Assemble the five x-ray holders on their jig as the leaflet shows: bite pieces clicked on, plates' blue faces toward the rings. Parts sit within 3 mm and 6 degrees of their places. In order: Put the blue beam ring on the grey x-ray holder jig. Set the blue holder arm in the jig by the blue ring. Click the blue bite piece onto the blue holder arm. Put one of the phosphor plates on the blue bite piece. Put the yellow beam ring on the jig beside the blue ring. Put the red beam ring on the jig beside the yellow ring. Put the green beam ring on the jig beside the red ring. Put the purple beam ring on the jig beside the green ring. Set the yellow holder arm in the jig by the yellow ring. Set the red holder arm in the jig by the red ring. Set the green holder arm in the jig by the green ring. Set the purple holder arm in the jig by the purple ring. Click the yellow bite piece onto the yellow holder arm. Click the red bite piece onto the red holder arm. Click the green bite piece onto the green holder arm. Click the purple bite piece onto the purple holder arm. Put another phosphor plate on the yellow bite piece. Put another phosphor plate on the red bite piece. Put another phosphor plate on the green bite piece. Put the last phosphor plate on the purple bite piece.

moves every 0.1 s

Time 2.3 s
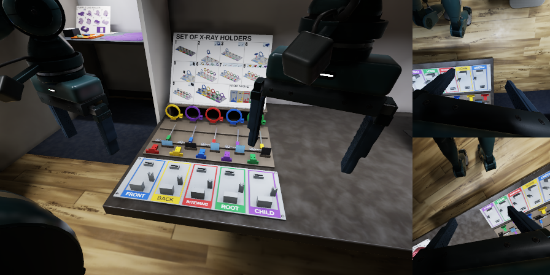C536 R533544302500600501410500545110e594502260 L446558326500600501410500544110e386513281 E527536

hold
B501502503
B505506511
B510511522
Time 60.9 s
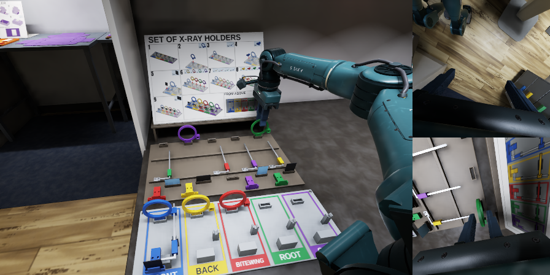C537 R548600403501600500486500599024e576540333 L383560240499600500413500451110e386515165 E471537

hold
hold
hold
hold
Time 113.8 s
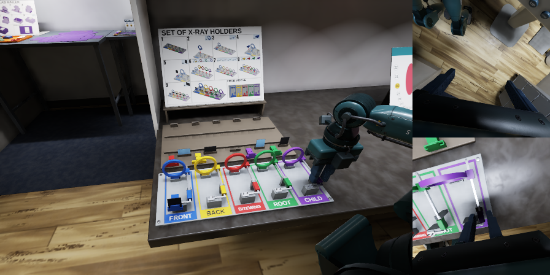C537 R579605344500600500599500514024e623546282 L387557239499600500413500451110e389512164 E471537

R488483504
R476480507
R464478512500500500503
R455475516
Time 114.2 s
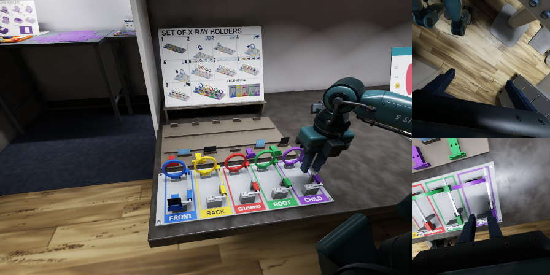C537 R570597347500600501599500514026e620544291 L387557239499600500413500451110e389512164 E471537

R448478518
R443486519
R442494520500500500504e463483548
R441499520e457481547
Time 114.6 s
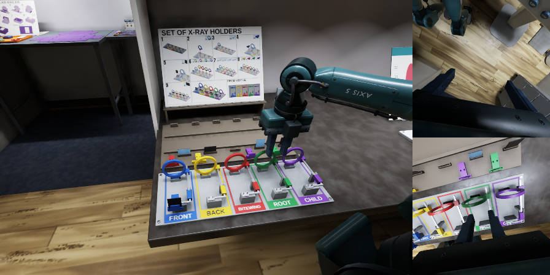C537 R546590355500600501599500514031e608538312 L387557239499600500413500451110e389512164 E471537

R442501520e455486542
R442504520500500500500e452490538
R444508519500500500504e451493533
R450512517
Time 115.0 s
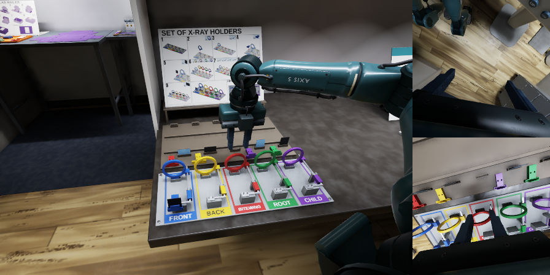C537 R522592364501600500599499514035e587533328 L387557239499600500413500451110e389512164 E471537

R457516515
R463520514
R467522512
R469523511
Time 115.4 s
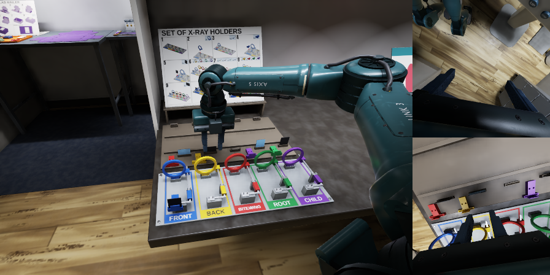C537 R505600370501600500599499514035e571535336 L387557239499600500413500451110e389512164 E471537

R473521510
R480516508
R487510505
hold
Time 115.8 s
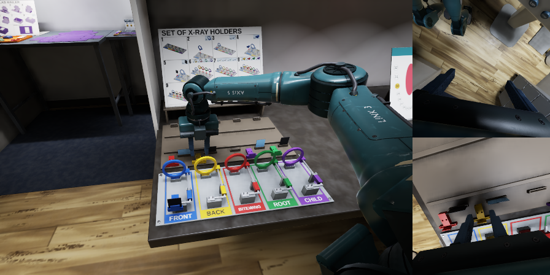C537 R496606373501600501599499514035e561538338 L387557239499600500413500451110e389512164 E471537

hold
hold
hold
R500506500
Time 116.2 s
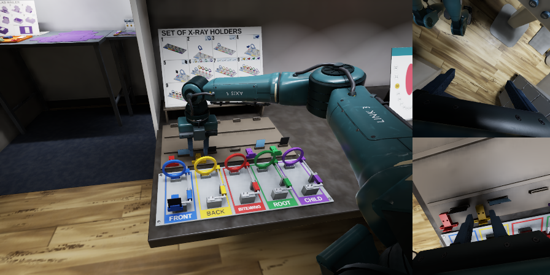C537 R495607373501600501599499514035e561538338 L387557239499600500413500451110e389512164 E471537

R500512501
R500514500
R499511500
R500507500
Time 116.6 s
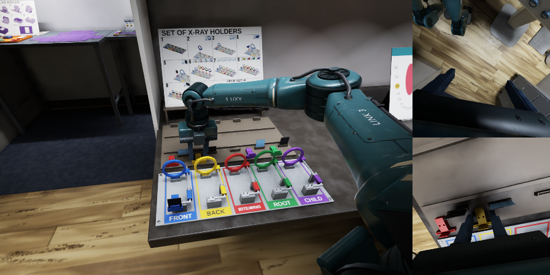C537 R495612373501600501599499514035e560540338 L387557239499600500413500451110e389512164 E471537

hold
hold
R500500500500500500465
hold
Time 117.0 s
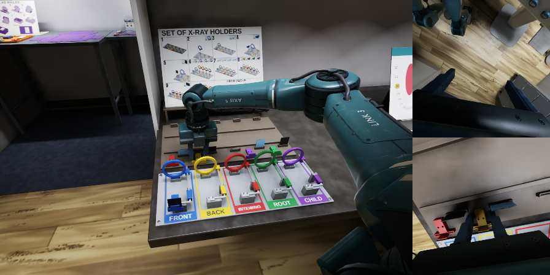C537 R495612373501600501599499514035e560541338 L387557239499600500413500451110e389512164 E471537

hold
hold
hold
hold
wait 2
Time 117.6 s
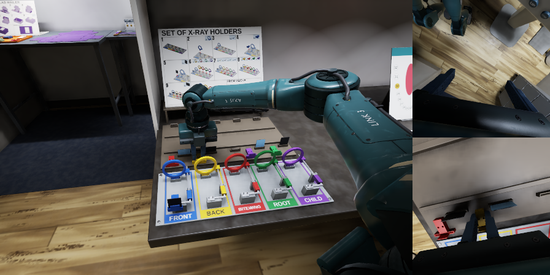C537 R495612373501600501599499514017e560541338 L387557239499600500413500451110e389512164 E471537

R500490497
R501479494
R503465486
R505457478e518479495
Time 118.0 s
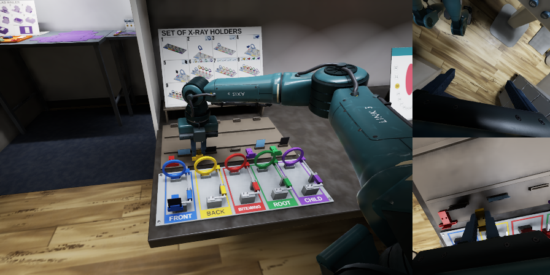C537 R496604370501600501599499514017e563537338 L387557239499600500413500451110e389512164 E471537

R507455470e519478494
R509461463e522480492
R510479458
R511496455
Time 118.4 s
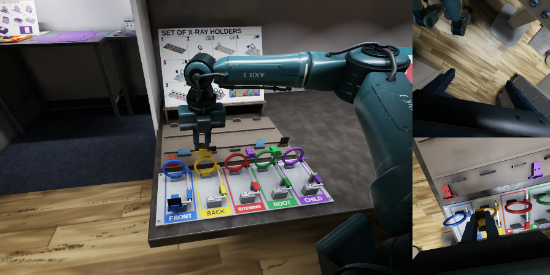C537 R499589355500600502599499514017e571529335 L387557239499600500413500451110e389512164 E471537

R510510457
R508518459
R507522462
R506521466
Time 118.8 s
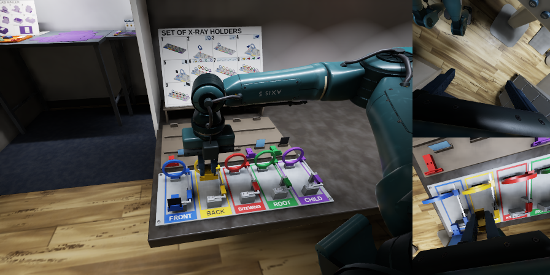C537 R503595338501600502599499514017e577532333 L387557239499600500413500451110e389512164 E471537

R505517473
R504513480
R502507489
hold
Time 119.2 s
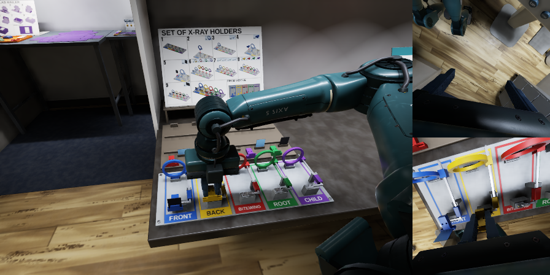C537 R504601330501600502599499514017e578534333 L387557239499600500413500451110e389512164 E471537

hold
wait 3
R500501500
R500503499
R500504499
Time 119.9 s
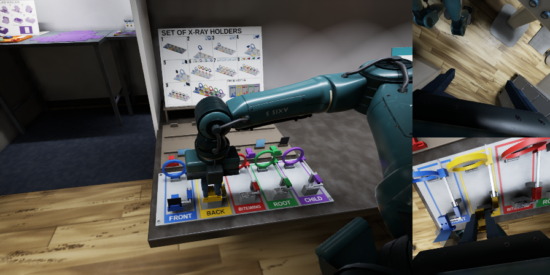C537 R504601329501600501599499514017e578534333 L387557239499600500413500451110e389512164 E471537

R500505500
R500506500
R500506500e500498500
R500505500
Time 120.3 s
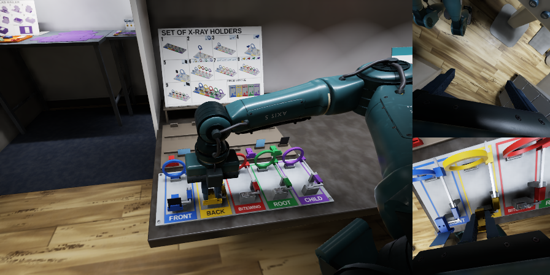C537 R504604329501600501599499514017e577534333 L387557239499600500413500451110e389512164 E471537

R500505500
R500505500
R500507500
R500508500
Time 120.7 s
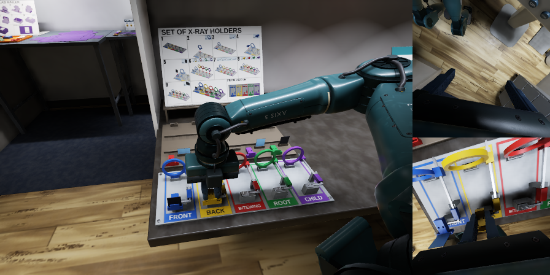C537 R507605329501600502599499515017e581535333 L391557237499600500413500451110e394513163 E471537

hold
R500507500
R500504500
R500502500
R500501500
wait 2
R500502500
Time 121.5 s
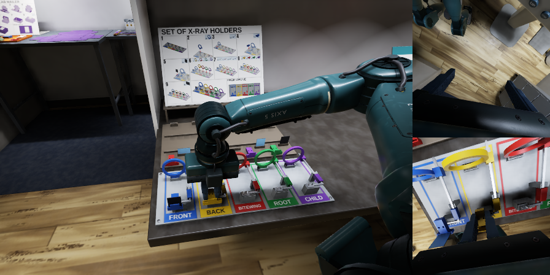C537 R507604328501600502599499515017e581535333 L391557237499600500413500451110e394513163 E471537

R500504500
R500506499
R500508499
R500510499
R501512499
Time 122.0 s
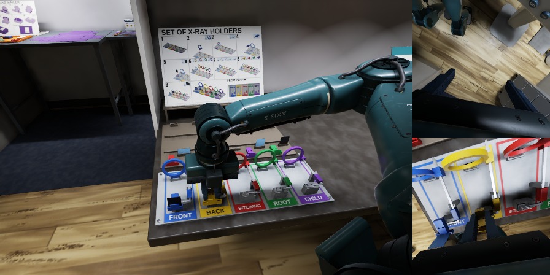C537 R504604330501600502599499514017e577534334 L387556239499600500413500451110e389512165 E471537

R500512499
R500510499
R500507499
R500505499
R500502500
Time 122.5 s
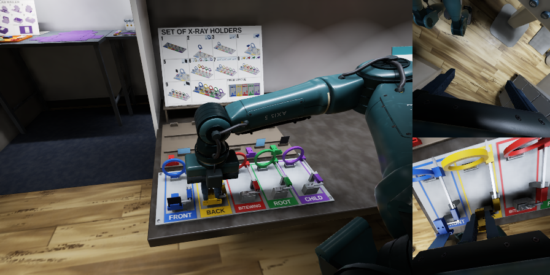C537 R507605329501600502599499515017e581535333 L391557238499600500413500451110e394513163 E471537

R500501500
R500500500
hold
hold
R500500500500500500513
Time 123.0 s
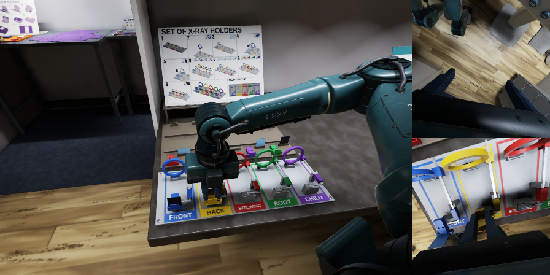C537 R508605328501600501599499515017e581535333 L391557237499600500413500451110e394513163 E471537

hold
hold
hold
R500498500
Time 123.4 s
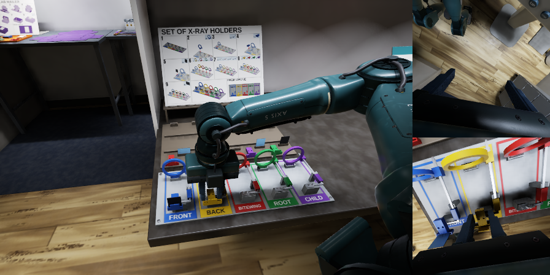C537 R508605328501600501599499515030e581535333 L391557237499600500413500451110e394513163 E471537

R500492500
R498485503
R492482510
R486481519500500500503
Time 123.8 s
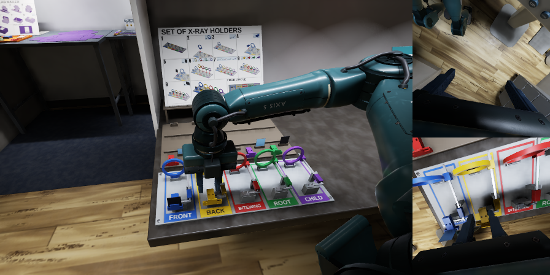C537 R506599330501600501599499515030e580533333 L391557237499600500413500451110e394513163 E471537

R478479528
R472480536e472490508
R468486541e468490508
R467493544
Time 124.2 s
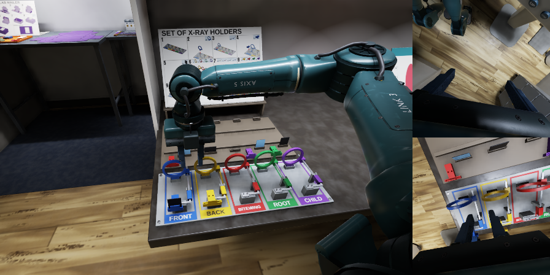C537 R490591348501600501599499514033e566529336 L387557239499600500413500451110e389512164 E471537

R468502542
R471510538
R476519532501500500503
R480526526
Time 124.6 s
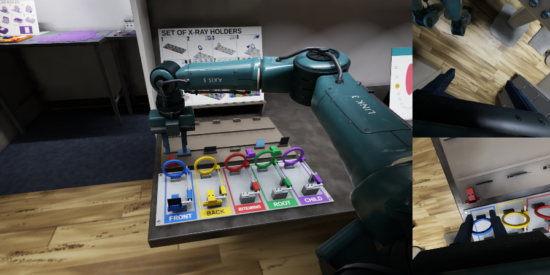C537 R479596362501600500599499514036e551532338 L387557239499600500413500451110e389512164 E471537

R484529521
R487528517
R491522513500500501500
R494515509
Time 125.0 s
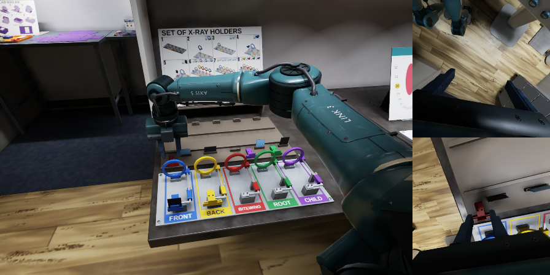C537 R474606369501600500599499514036e542538339 L387557239499600500413500451110e389512164 E471537

R498507504
hold
R500501500
hold
hold
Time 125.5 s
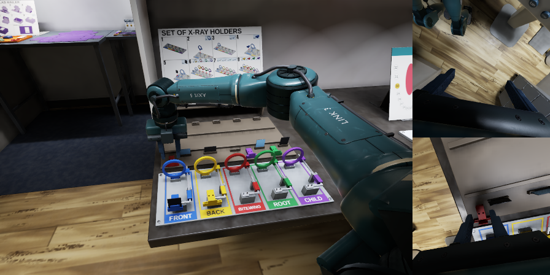C537 R474607370500600501599499514036e541539339 L387557239499600500413500451110e389512164 E471537

R500506500
R500511500501500500500
R500513501
R500511500
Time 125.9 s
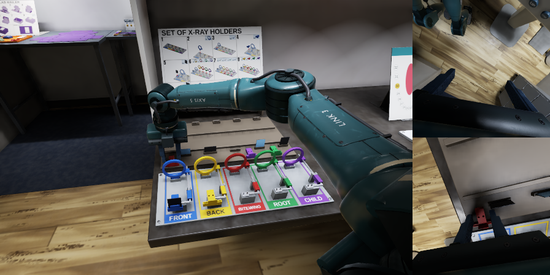C537 R474611370501600501599499514036e540541339 L387557239499600500413500451110e389512164 E471537

R500507500
hold
hold
R500500500500500500464
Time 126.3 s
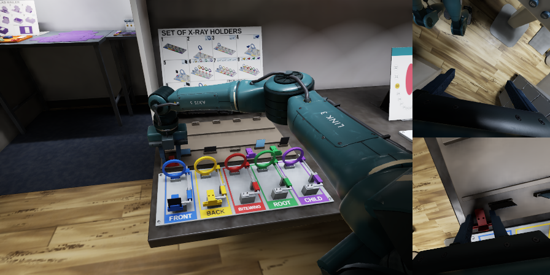C537 R474612370501600502599499514034e540542339 L387557239499600500413500451110e389512164 E471537

hold
hold
hold
hold
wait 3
